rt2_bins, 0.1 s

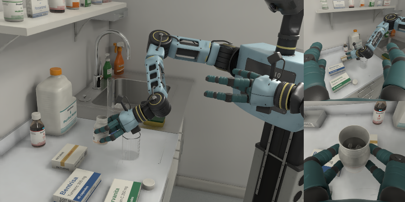R 601 -254 145, 73 -44 -52, -57 -81 -12, 41, tips 19 -28 130, 19 29 131, -19 28 131, -19 -29 131. L 436 107 427, 28 -96 -7, -96 -28 -6, 112, tips 19 66 131, 19 -66 131, -19 -66 131, -19 66 131. Camera 985 607 666, -51 -76 -39, -84 53 7

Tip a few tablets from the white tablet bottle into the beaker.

0 123 129 132 138 119 120 195 128 129 128 128 128 128 128 127 128 128 129 128 128 128 128 128 128 128 0 128 128 128 128 128 128 128 128 128 128 128 128
